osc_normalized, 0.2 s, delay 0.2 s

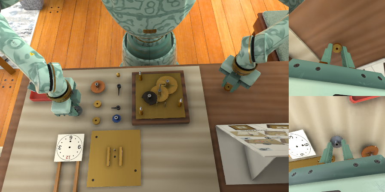R 540 -272 51, 0 0 -100, -100 -1 0, 26. L 461 280 38, 1 0 -100, 68 73 1, 26. Base. Camera 818 -17 706, -44 -2 -90, 2 100 -3

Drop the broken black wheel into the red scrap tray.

[-0.014, 0.102, 0.211, 0.000, 0.000, 0.000, 0.53, 0.000, 0.000, 0.000, 0.000, 0.000, 0.000, 1.00, 0.000, 0.000, 0.000]
